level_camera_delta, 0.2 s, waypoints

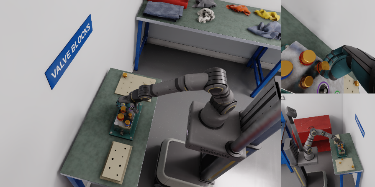R -16 913 608, 0 100 0, -92 0 39, 21, tips 11 22 104, 20 56 105, 5 56 105. Base. Camera 1018, 7 78 62, 100 -9 0

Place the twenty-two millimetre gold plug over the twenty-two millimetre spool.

R500500500500500500485t502511497i499493498m500495498 B500500500
